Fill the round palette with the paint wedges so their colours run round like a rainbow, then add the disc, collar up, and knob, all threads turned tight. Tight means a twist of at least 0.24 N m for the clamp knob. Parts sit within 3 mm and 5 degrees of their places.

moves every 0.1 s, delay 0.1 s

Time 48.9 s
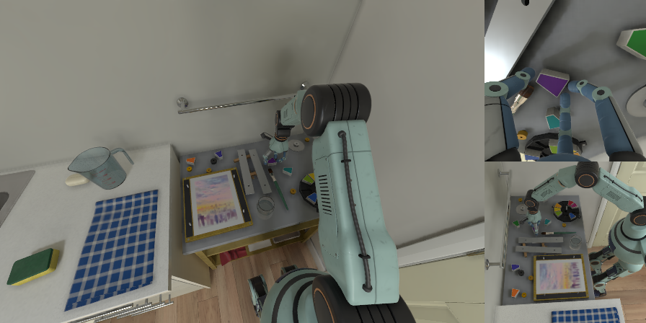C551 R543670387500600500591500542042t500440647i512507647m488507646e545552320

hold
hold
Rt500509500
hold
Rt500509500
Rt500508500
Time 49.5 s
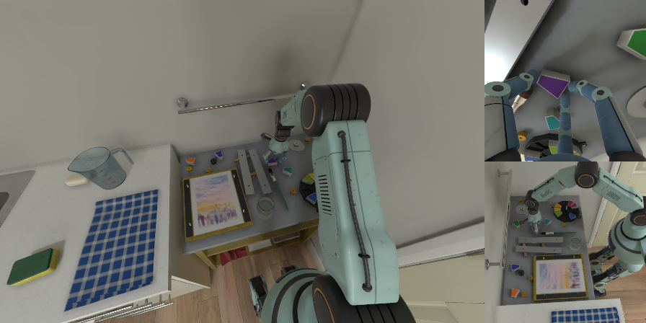C551 R543670387500600500591500542038t500446647i512507647m488507646e545552320

Rt500509500
Rt500509499i500499499
Rt500509499i501498499m500498500
Rt500510499i501496499m500496500
Rt500510499
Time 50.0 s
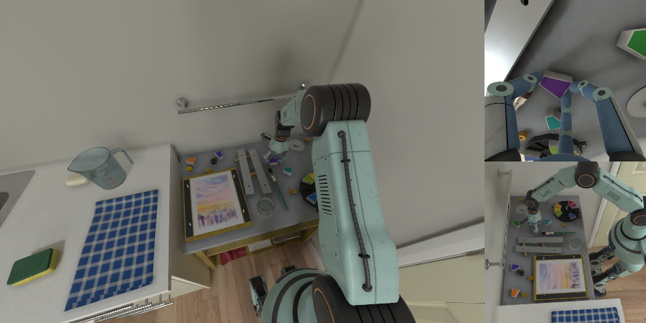C551 R543670387500600500591500542035t500453647i512509647m488509647e545552320

Ri499495499m501495499
Ri498494498m501494498
hold
R500499500
R500493500
R501484499500502500500
R505474494500509500500
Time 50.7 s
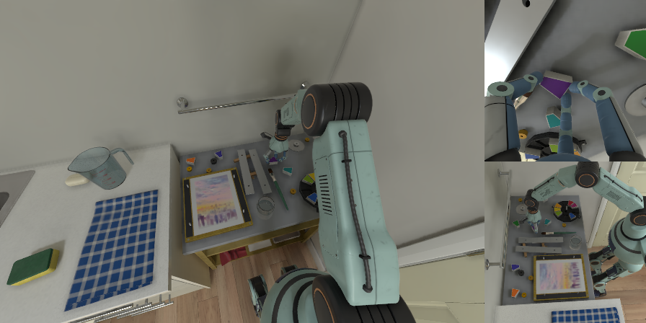C551 R543668387500600500591500542035t500453647i512509647m489509647e545551319

R510470487499517500500
R521478474499525500500
R531488461499531500500
R536495455499534500500
R537499454499534499500
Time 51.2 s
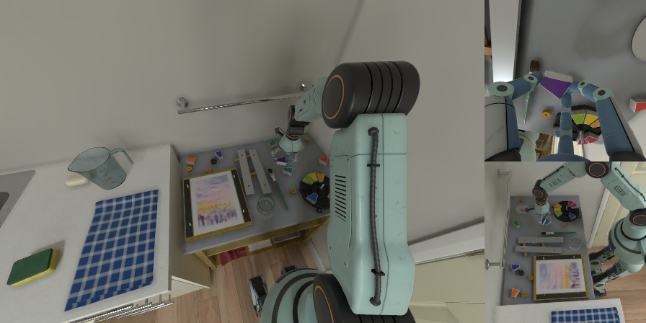C551 R552658376500600499600500508035t500453647i512509647m489509647e549538310

R537500454499534499500
R536500455499534499500
R536500455499534499500
R536500455499534499500
R537500454499534499500
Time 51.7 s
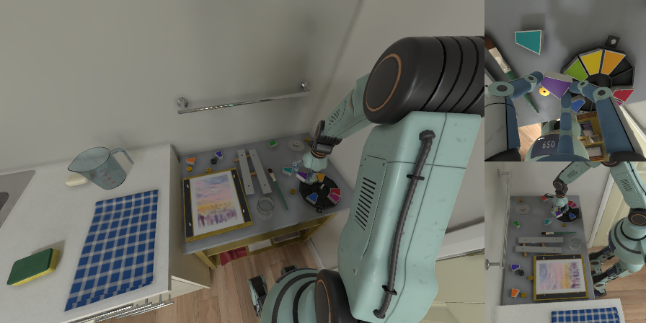C551 R574657349500600499580499440035t500453647i512509647m489509647e557527298

R537500455499533499500
R535501456499533499500
R531503461499529499500
R523508472499520499500
R514511484499512499500
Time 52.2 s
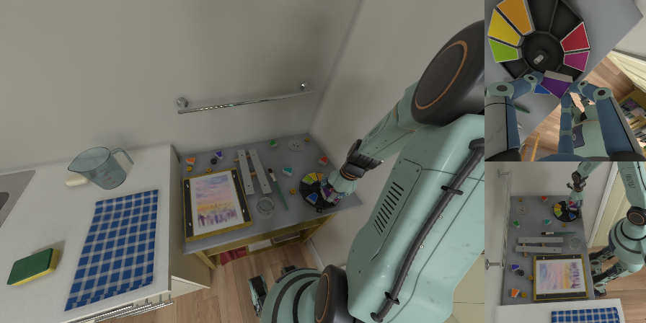C551 R592658326500600498534498406035t500453647i512509647m489509647e565522289

R506510493
R502507498
R500504500
hold
hold
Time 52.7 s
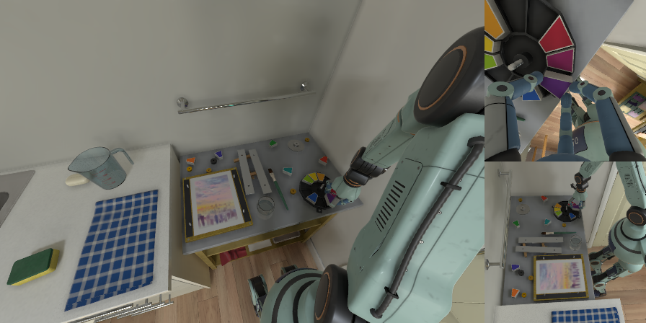C551 R594662323501600497527497404035t500453647i512509647m489509647e568524290

hold
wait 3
R501505500501501501500
R501509499
R501509499
R501507500501500501500
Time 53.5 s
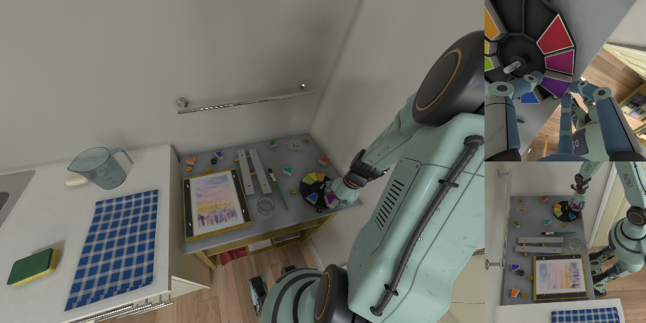C551 R595664323500600498526498404035t500453647i512509647m489509647e569525291

R500506500
R500505500
R500504500
R500504500
R500503500
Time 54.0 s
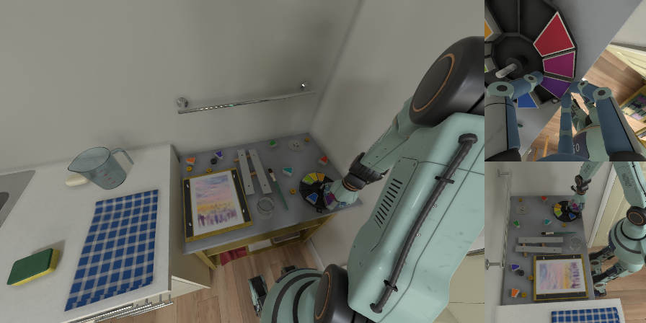C551 R595667323499600499526499403035t500453647i512509647m489509647e571526293

R500502500
hold
hold
Rt500492500i502501500m498501500
hold
Rt500492500
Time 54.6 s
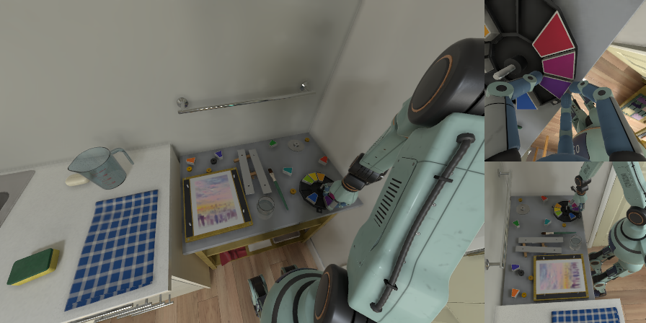C551 R595668323499600499526499403037t500450647i512509646m488509647e571527294

Rt500492500i502501500m498501500
Rt500495500i502501500m498501500
Rt500497500i502501500m498501500
Rt500500499i502501500m498501500
Rt500501500i503500500m497500500
hold
Ri503500500m497500500
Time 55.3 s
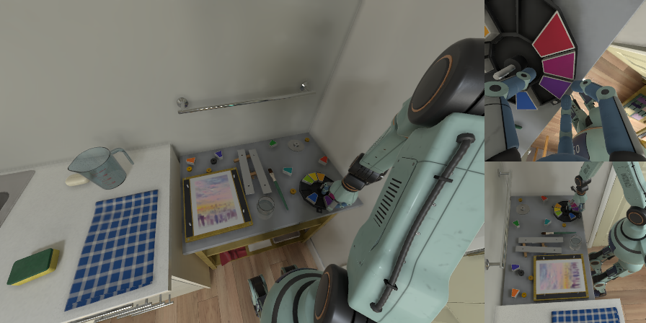C551 R595668323499600499526499403048t500442646i516510646m484510647e572527294

Ri503501500
Ri503501500m497501500
R500499500i503502500m497501500
R500493500m497502500
R498486502500498500500
R490481510500491500500
R480481521500483500500
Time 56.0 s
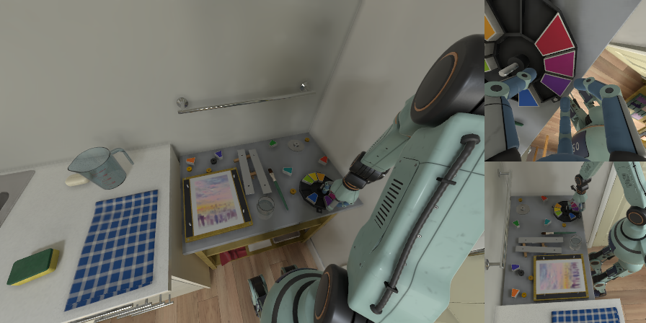C551 R594665323499600499527499404055t500442647i521512646m479512647e570525292

R471487531500477500500
R464494538500473500500
R461498540501471500500
R460499542501470501500
R462500542501472501500
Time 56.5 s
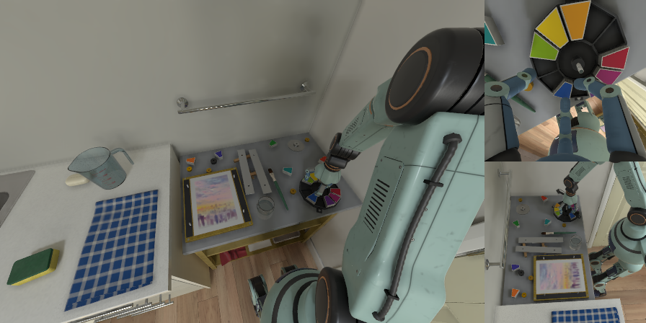C551 R578659340500600499565499424055t500442647i521512647m479512647e560525294

R465501543501472500500
R474501545501473500500
R484503545501475501500
R494507533501483501500
R499511520501490500500
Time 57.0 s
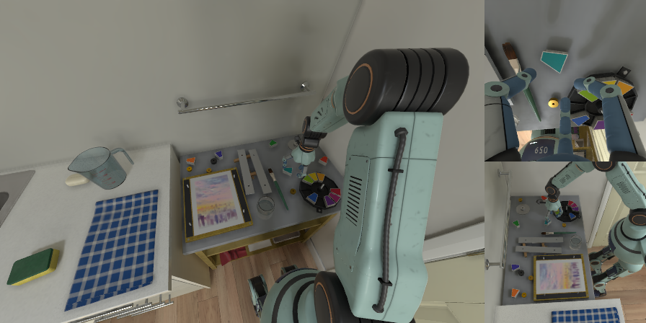C551 R563660363500600499594500466055t500442647i521512647m479512647e554533305

R501508508501495500500
hold
hold
hold
Rt500498500i498498501m502499501
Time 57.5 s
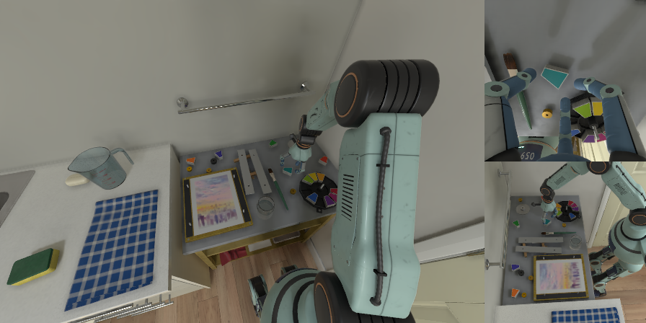C551 R562663369500600500597500476055t500442647i521512647m479512647e554537309

hold
Rt500498500
Ri498499501m502499501
Ri498499500m502499500
Ri497499500m503498500
Ri497498500m503498500
Ri497498500m503498500
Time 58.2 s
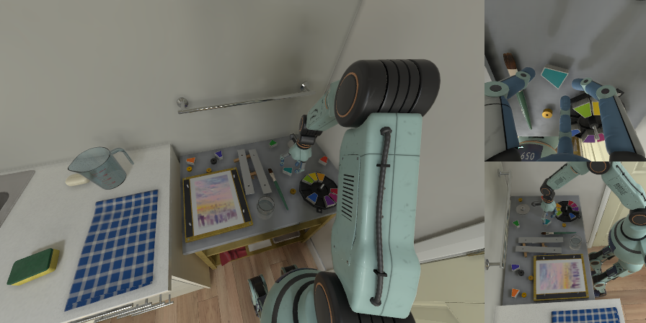C551 R562663368500600500597500476052t500440647i518510648m482511648e554537309

Ri497498499m504498499
Ri496498499m504497499
Rm504498499
hold
R500501500
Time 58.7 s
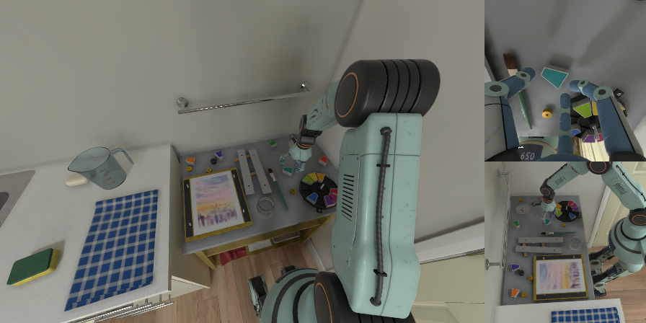C551 R562663368500600500597500476044t500440647i513508647m487507647e554537309

R500505500
R500510499
R500512499
R500512500
R500510500
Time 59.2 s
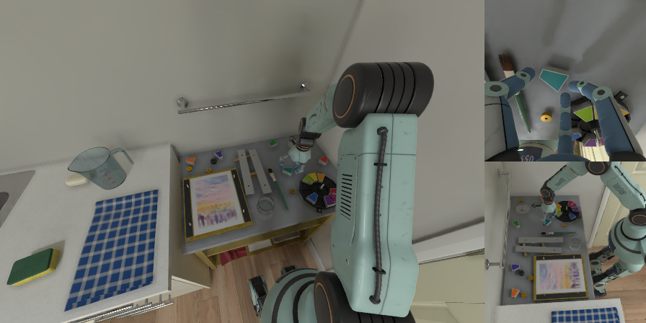C551 R563666368500600500597500476043t500440647i512507647m488507647e554539310

R500508500
R500505500
R500503500
hold
hold
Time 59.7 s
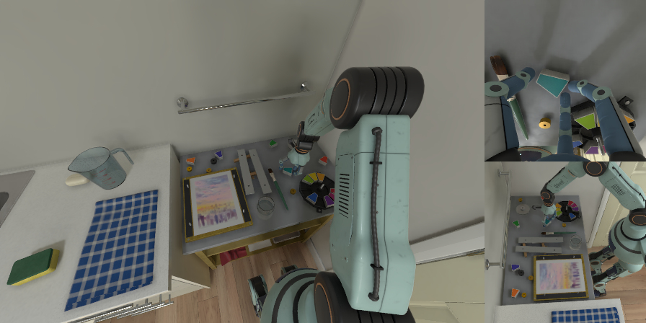C551 R563670368500600500597500476043t500440647i512507647m488507647e554541312

hold
Rt500509500
hold
Rt500509500
Rt500509500
Rt500509500
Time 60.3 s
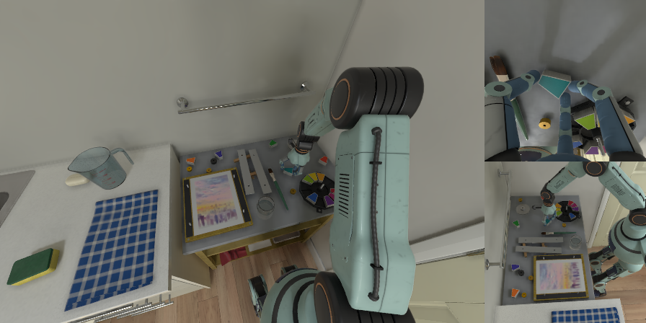C551 R563670368500600500597500476037t500448647i512507647m488507647e554541312

Rt500509499i499499499
Rt500509499i499497499m499497499
Rt500509499i498495499
Ri498494498
Ri497494498m500495499
